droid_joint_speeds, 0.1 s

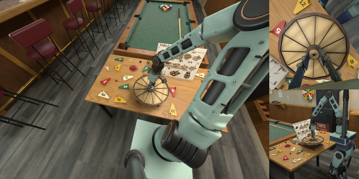R joints 19 35 42 124 -40 35 -11, 406 112 134, 0 1 -100, -89 45 0, 39. Torso joints 429. Base. Camera -14 151 750, 50 12 -86, 24 -97 0

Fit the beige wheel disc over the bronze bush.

[-0.22, 0.21, -0.26, -0.02, -0.23, -0.18, 0.19, 0.81, -0.001, 0.000, 0.000, 0.00]
